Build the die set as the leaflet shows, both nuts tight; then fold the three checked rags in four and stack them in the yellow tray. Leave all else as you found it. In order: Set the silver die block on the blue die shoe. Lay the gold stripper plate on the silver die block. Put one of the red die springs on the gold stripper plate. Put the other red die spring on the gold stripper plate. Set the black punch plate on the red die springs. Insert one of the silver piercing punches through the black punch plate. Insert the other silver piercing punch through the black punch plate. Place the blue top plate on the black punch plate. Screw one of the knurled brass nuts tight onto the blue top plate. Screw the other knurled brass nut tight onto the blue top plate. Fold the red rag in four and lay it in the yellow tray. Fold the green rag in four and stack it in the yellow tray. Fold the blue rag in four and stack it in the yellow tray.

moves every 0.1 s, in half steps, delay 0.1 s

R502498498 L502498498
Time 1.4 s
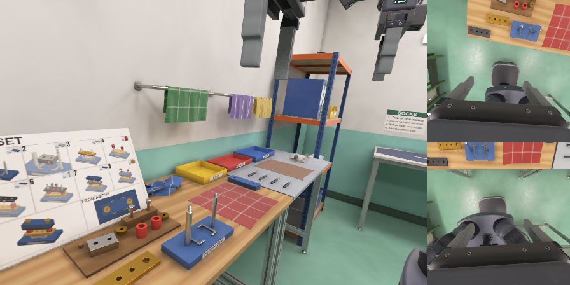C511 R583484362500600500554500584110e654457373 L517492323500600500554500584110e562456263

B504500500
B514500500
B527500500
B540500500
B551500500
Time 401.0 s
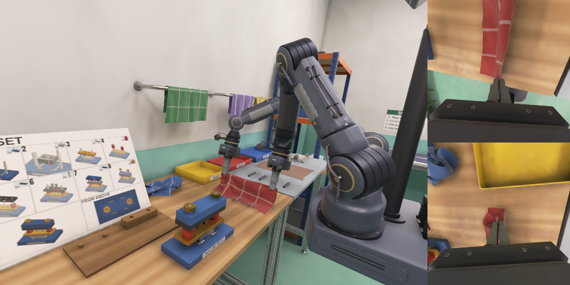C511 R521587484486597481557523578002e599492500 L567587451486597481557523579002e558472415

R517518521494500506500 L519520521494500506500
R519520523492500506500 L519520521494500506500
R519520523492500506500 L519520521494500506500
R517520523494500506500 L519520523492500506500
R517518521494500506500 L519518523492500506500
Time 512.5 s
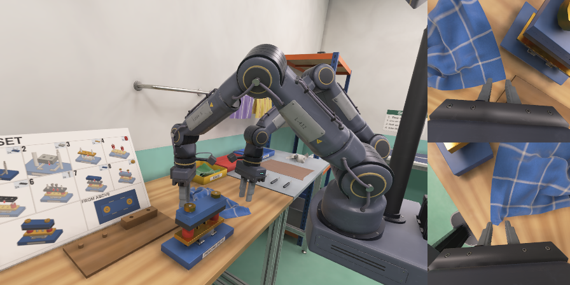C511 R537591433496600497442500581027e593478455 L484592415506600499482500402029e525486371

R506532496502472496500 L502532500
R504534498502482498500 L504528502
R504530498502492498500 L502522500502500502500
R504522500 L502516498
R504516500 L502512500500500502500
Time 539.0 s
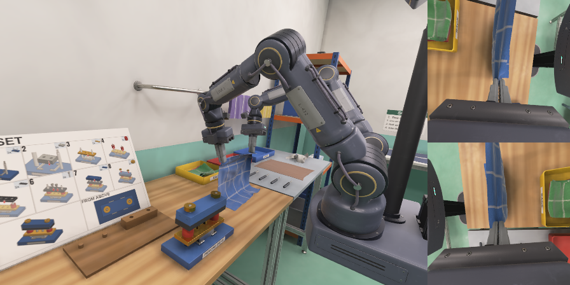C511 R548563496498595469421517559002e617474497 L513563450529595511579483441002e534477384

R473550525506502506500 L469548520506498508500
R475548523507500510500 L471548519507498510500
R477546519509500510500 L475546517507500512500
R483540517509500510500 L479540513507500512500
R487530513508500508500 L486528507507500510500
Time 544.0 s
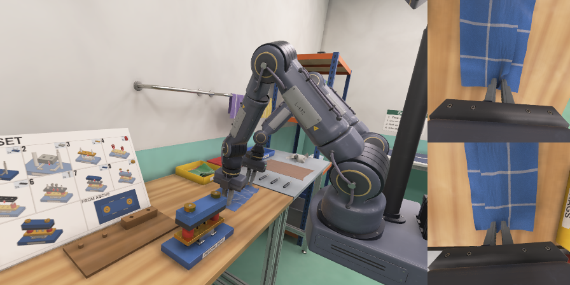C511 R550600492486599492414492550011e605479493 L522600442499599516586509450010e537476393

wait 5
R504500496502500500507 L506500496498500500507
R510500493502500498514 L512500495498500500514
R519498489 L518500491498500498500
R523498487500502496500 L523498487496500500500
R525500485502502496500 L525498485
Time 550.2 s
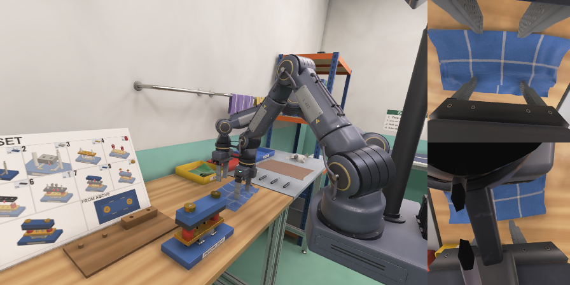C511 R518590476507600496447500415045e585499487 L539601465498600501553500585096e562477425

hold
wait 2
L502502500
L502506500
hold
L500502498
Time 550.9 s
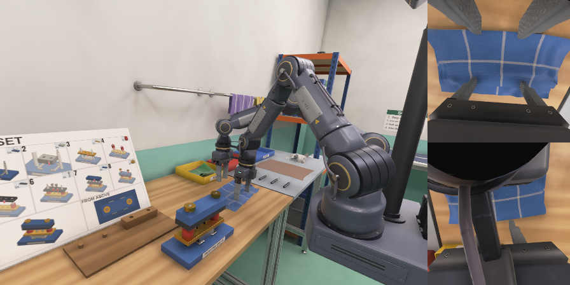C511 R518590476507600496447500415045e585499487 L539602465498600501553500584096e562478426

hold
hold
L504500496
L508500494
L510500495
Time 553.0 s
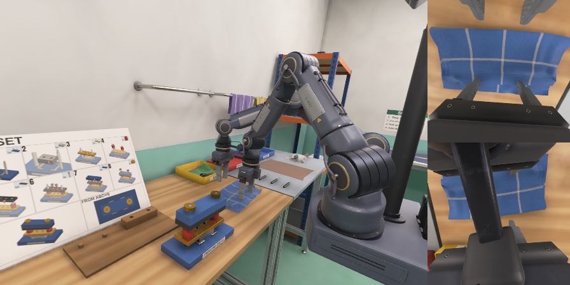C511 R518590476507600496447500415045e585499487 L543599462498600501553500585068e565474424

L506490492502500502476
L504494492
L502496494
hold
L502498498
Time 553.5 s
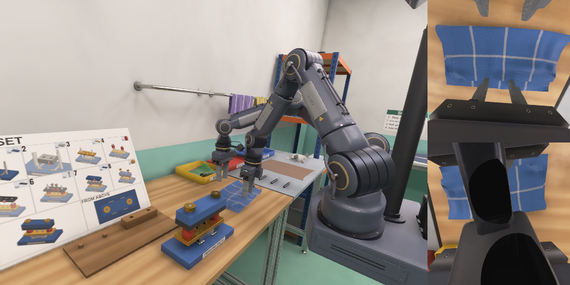C511 R518590476507600496447500415045e585500487 L544597460497600502553500585044e566473422

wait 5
R504504498 L502500498
R508512494500500502500 L502504498
R514522493502500502500 L504506498
R516528493502500504500 L504508496
R512532493502500504500 L504510496
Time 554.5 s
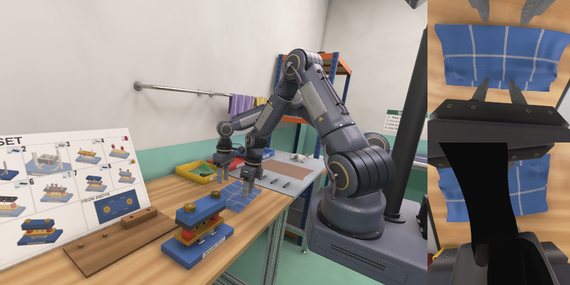C511 R520594475506600496447500415045e586499487 L544599460497600502553500584044e566473423

R506532496502500504500 L504510498
R504526496502500502500 L502506498
R502516498 L502502498
R502506500502500500497 L502500498
R502500500500500500496
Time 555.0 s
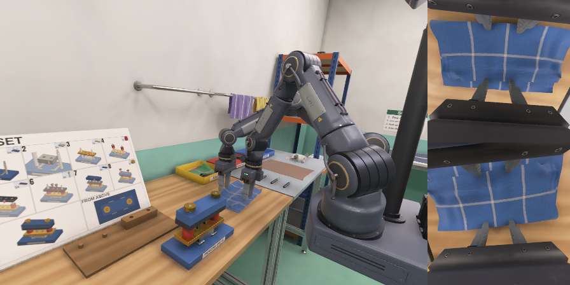C511 R521601475503600498446500416045e585501487 L545601459497600502553500585044e566474424

R500496498500500502509
hold
R502498500500500500500
hold
hold
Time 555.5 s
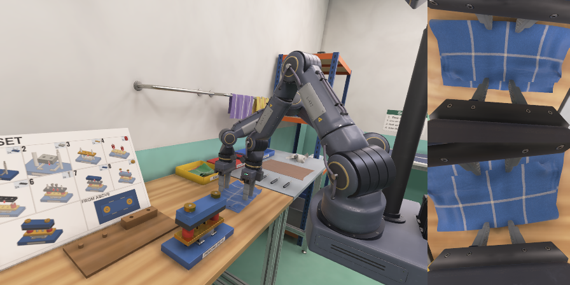C511 R521601475503600498446500416044e585501487 L545601459497600502553500584044e566474424

hold
R500502498 L502502498
R502508498 L502506498
R502510498 L502508500
R502508500 L500506500
R502506500 L500504500
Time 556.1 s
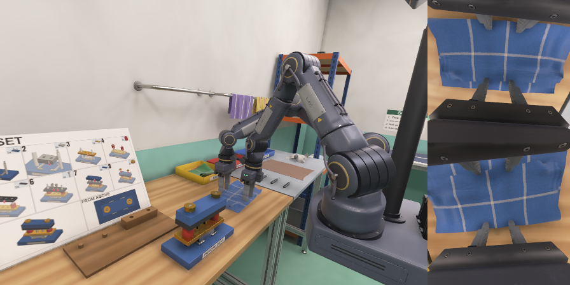C511 R521602475503600498446500416044e584502487 L545602459497600502553500585044e565475425

R502506498 L500504500
R502506498500500500495 L500504500500500500494
hold
hold
L500502498
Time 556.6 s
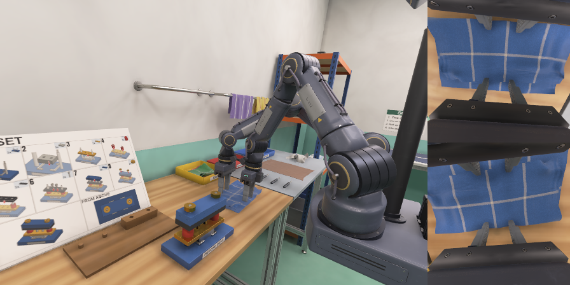C511 R521602475503600498446500416039e584502487 L545602460497600502553500585039e565475425

hold
L502502498
R502504498500500500494 L502502498500500500495
hold
hold
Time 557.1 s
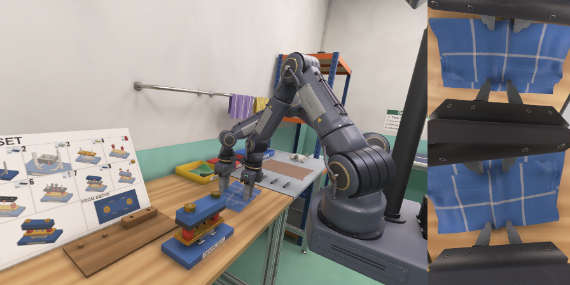C511 R521602475503600498446500416033e584502487 L545602459497600502553500585033e565475425

hold
R502506498500500500494 L502504498500500500494
hold
L502502498
hold
R502504500500500500494 L502504498500500500494
hold
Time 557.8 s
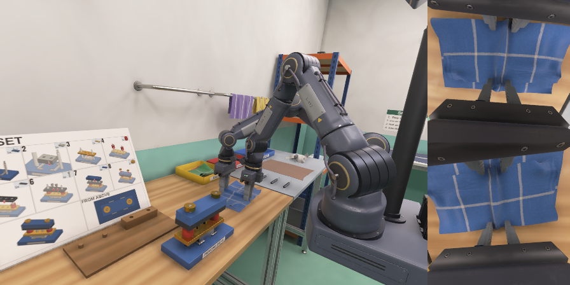C511 R520602475503600498446500416021e584502487 L545602460497600502553500585022e565475425

hold
R504506498 L500502498
R504506498500498500495 L500502498498500500494
hold
L502504498
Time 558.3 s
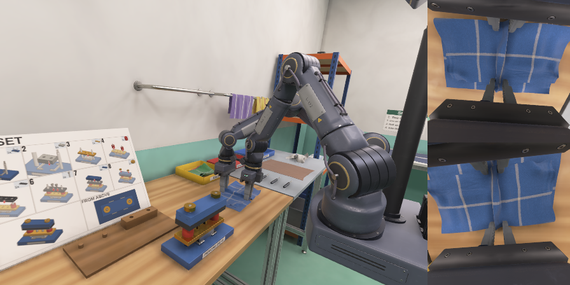C511 R521602475503600498447500415017e584502487 L545602460497600502553500585016e565475425

hold
R502504500500500500494 L502502498500500500494
hold
R502506500
L502504498
R502504500500500500495 L502504498500500500497
hold
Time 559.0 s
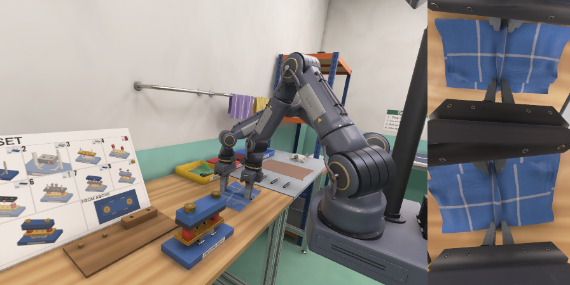C511 R520602475503600498447500415010e584502487 L545602460497600502553500585007e565475425

hold
hold
R502506498500500500495 L502502496500500500495
R502506498500500500495
R504506500
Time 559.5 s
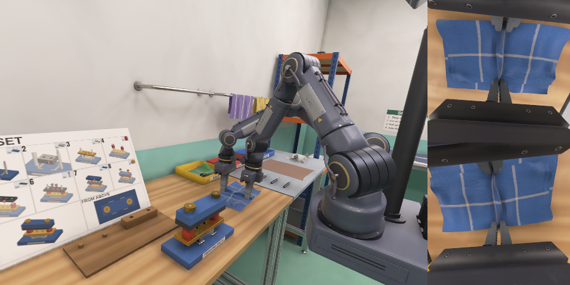C511 R521602475503600497447499415007e584501487 L545602460496600502553500585004e565475425

L502504496
R502506500
hold
hold
R502504500
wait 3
R502500500 L502496496
R502490500 L504486496
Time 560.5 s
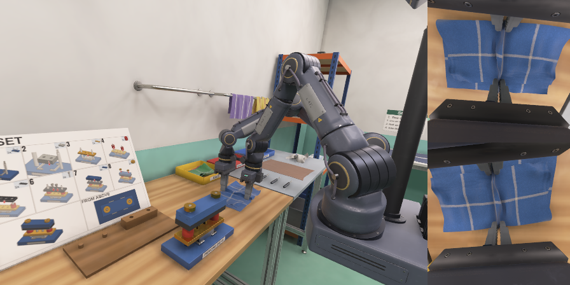C511 R520601475503600497447499415006e585501487 L545602460496600502553500585004e566475425

R504478502502500498500 L504474496
R502470502 L504464496
R500462500 L504458496
R500462500500502498500 L504462498
R500470502500502498490 L504472498
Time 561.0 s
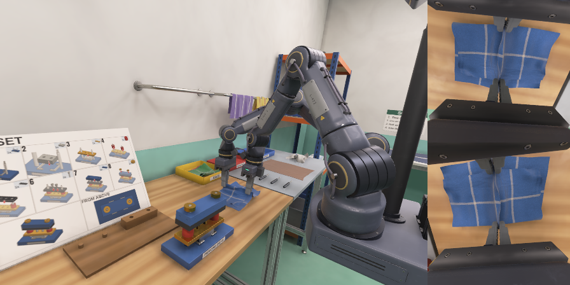C511 R521594475504600498447501415004e586497487 L545594459496600502553500585003e568469419

R500482502 L504484498500502500500
R500492500 L504492498
hold
hold
hold
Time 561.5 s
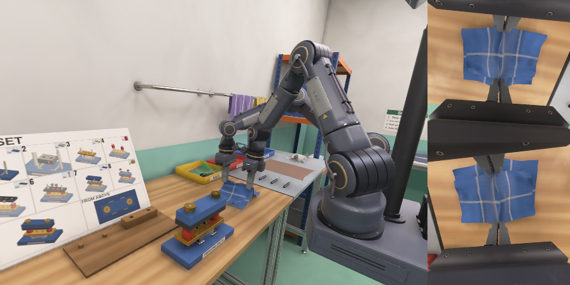C511 R521591475505600498446501416003e587497486 L545590459496600502554500584004e569468417

hold
R500484502500500502500 L504488498
R500468502 L504472498
R500450500 L504454498500498500500
R498440500500500502500 L502442498500500500500
R498434506498506502500 L496436502500508502500
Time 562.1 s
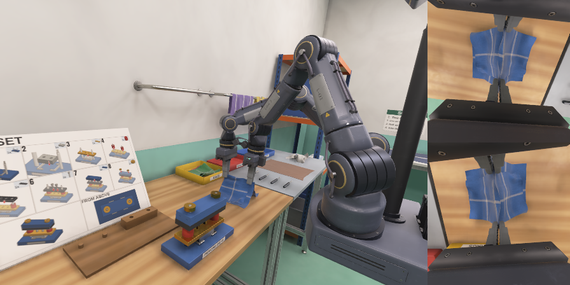C511 R521581475504600497446500416003e589492486 L545580459496600503554500584004e571464411

R499430514498514504500 L488434505498516504500
R501434522496522506500 L482438509496524504500
R501446528496530506500 L477450513496532506500
R501458530496534506500 L473462515498536506500
R503468530496534506500 L473470513498534506500
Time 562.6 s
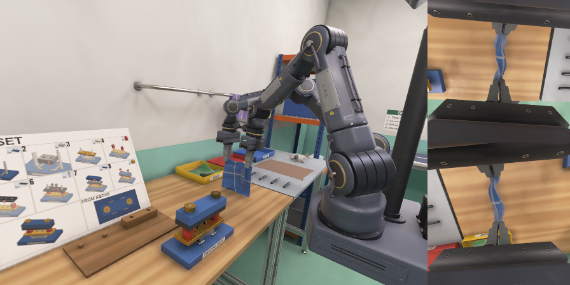C511 R520567481499600494429495430003e596486489 L539567462492600502572505569003e571461405

R503472530494534506500 L471472513498534508500
R503474530494534506500 L473476513498534508500
R503476530496536506500 L473478513498534508500
R503480530496534506500 L473478515498534508500
R503480530496534508500 L473480517498534508500
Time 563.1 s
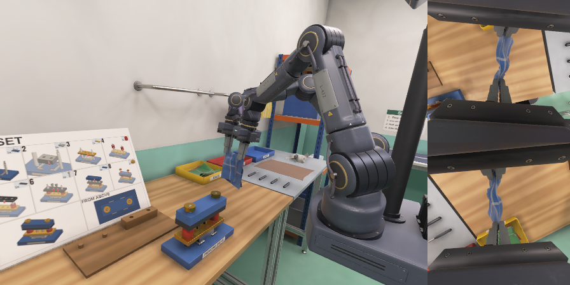C511 R521560490490599490410487459003e602482492 L531560466485599503591512539003e568462404

R503480528498534508500 L473482515498534508500
R501482528498534508500 L473484517500534508500
R501484526498532508500 L473484519500534510500
R503486526500532510500 L473488521500534510500
R503486524500534510500 L473488523502534510500
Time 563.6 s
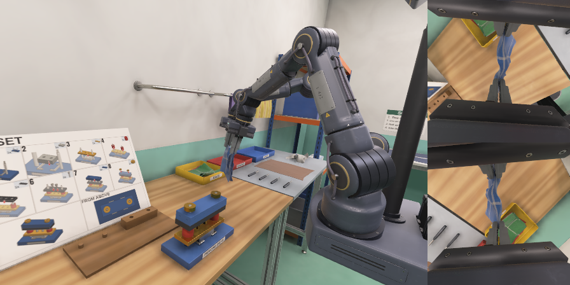C511 R521557497481598493403480487003e607478493 L524557471480598507597520511003e565463404

R503488524500534510500 L473488523501532512500
R501490524499532512500 L473488525503532512500
R503490524501532512500 L473492527503534512500
R503492522501532512500 L473494527503532512500
R503492522501532514500 L473494527503532512500
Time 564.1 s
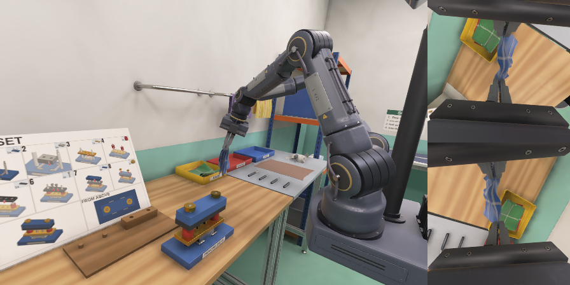C511 R521554504469595501406469517003e613473492 L516555478473595516594530482003e561465405

R503494522503532514500 L473494529505532512500
R501494524503532514500 L470494531505532514500
R499496524503532514500 L470496533505532514500
R497494528505532516500 L466496536507532516500
R492494532507530516500 L464494538509530518500
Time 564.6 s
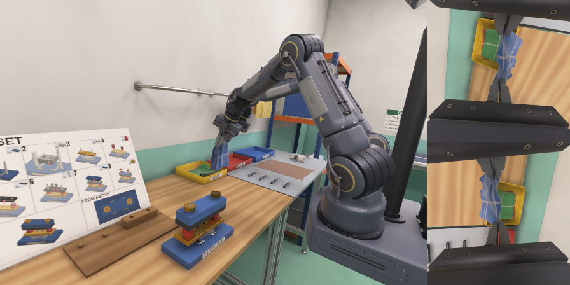C511 R520553511458590514420456542003e616469488 L507554487468590529580542457003e556468405

R484494541509526520500 L460494544509524520500
R476496549511522523500 L455494550511518523500
R470496549513512521500 L456496546513512521500
R468496540513504517500 L460498536513504517500
R474496533511502513500 L471496527509500514500
